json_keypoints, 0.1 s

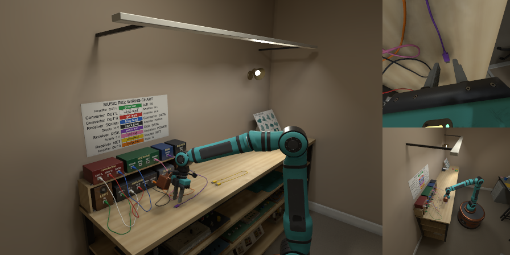R 642 197 47, 5 26 -97, -98 20 0, 32. Camera -100 1122 733, 55 -80 -24, -82 -57 -1
{"arm": {"points": [635.5, 166.4, 162.8, 667.3, 191.9, 46.9, 616.5, 202.5, 47.0]}}

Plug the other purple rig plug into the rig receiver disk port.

{"arm": {"points": [636.4, 167.8, 159.1, 667.9, 193.4, 43.2, 617.1, 203.8, 43.3]}}
